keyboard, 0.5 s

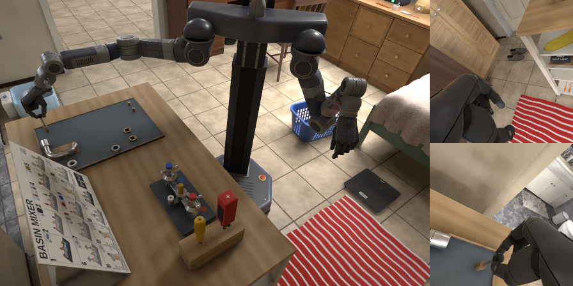R -679 755 911, 0 100 0, -93 0 -36, 2, tips 15 35 124, 15 61 125, 6 44 67, -10 40 59, -21 41 53. L 469 737 735, 0 100 0, 15 0 99, 18, tips 15 -24 125, 15 -69 125, 6 -44 74, -10 -40 66, -22 -39 59. Base. Camera 1693, 3 70 72, 100 -4 0

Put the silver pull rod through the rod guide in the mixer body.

R> d41 r56 s26 q3 x2 middle 0 0 -3 ring 0 1 -2 little 0 1 -2 L> x1
